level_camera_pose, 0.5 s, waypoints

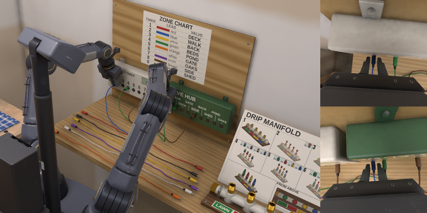R 97 893 1501, 25 90 35, 82 -1 -57, 21. L -155 892 1677, 24 91 35, 82 0 -57, 21. Base. Camera 1026, 4 52 86, 100 -7 0
R524723625525590535582499443021 L461723669524591535582500443021 B500500500

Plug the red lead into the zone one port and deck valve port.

R531715602537590522552499415021 L451718660508591541598500481021
